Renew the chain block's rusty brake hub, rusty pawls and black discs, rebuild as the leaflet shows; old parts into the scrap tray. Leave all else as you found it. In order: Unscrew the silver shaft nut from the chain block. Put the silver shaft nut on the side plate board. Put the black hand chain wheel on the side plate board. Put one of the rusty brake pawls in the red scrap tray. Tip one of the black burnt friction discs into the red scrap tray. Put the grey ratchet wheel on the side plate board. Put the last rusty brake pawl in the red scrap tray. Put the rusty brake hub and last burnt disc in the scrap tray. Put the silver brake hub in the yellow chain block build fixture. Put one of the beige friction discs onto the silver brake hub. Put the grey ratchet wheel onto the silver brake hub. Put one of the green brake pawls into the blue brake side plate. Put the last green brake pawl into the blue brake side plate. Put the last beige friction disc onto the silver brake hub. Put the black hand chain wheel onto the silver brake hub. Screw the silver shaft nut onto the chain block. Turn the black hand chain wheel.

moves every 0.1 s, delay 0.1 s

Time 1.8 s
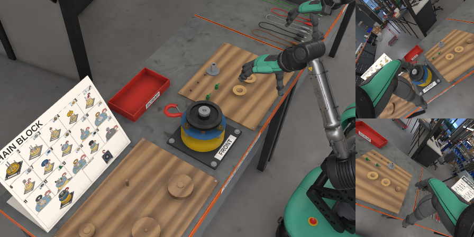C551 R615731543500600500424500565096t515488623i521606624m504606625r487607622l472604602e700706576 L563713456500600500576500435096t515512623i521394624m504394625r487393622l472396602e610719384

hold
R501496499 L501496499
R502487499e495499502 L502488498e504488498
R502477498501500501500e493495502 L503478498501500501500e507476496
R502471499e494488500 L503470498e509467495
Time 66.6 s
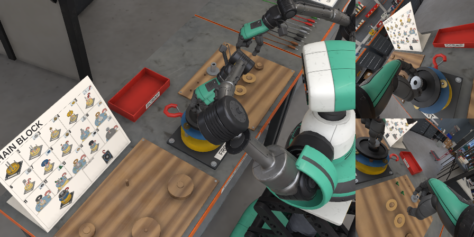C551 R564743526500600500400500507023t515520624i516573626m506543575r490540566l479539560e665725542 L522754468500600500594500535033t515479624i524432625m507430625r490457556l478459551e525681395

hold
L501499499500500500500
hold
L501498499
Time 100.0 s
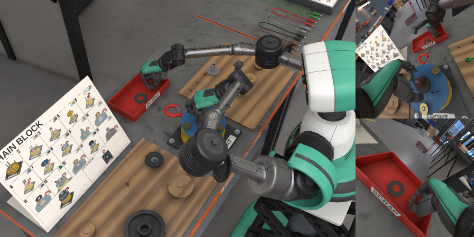C551 R470789529494600502406493534006t515530624i516557626m507545563r490543556l478542551e582735518 L522761467500600500596500472061t515492624i524415626m506416625r490459566l478461559e513696382

R507461495t500492500i499511500m500500502r500498504l501498502e508478509 Lt500496500i500505500m500505500
R514455493t499487500i499516500m500497504r500499504l500499503 L501499499t500496500i500505500m500505500
R528459499t500484500i500518500m500499507r500498507l501498506 Lt500496500i500505500m500505500
R541471508499500499500t500489500i500513500m500500504l500499504 Lt500496500i500505500m500505500
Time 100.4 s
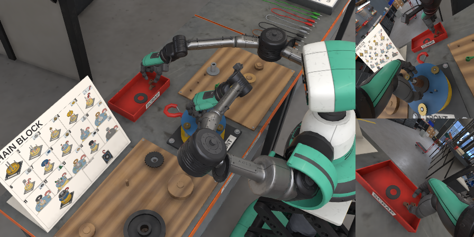C551 R473775527493600503406493534018t515523625i515567626m507544565r490542559l478541553e585728522 L522762467500600500596500472050t515486624i524421626m506422625r490459566l478461559e513696382

R550485518499499498500t500495500m500501506r500500503 Lt500496500i500506500m500505500
R552494522499499498500r500500502l500500502e546493532 Lt500496500i500506500m500505500
R553499524499499497500t500501500r500500502 Lt500496500i500506500m500505500
R554499524 Lt500496500i500506500m500505500
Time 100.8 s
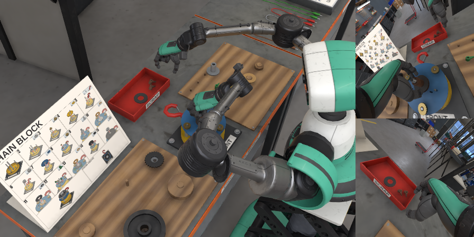C551 R491768532494600502406494534034t515513625i515580626m507544573r490541564l478539557e601724535 L522762467500600500596500472038t515481624i524428626m506428625r490459566l478461559e513696382

R554500523m500500501r500500502l500500501 Lt500496500i500506500m500505500
R554500524499500498500 Lt500496500i500506500m500506500
R554500524499499497500 Lt500496500i500506500m500506500
R553501525499499497500l501500501 Lt500495500i500506500m500506500
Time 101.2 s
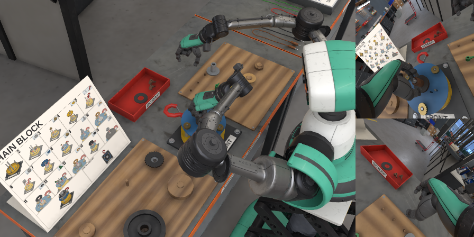C551 R512767542496600502406496534033t515513625i515580626m507544574r490541566l478539559e622724544 L522762467500600500596500472027t515477624i524435626m506435626r490459566l478461559e513696382

R552504524499499497500e549501504 Lt500495500i500502500m500506500
R548508522e546502501 Lt500495500i500500499m500503499
R534517515499500498500 Lt500496499i499505499
R519526508 Lt501489497i499509498m500506497r500500497l501500499
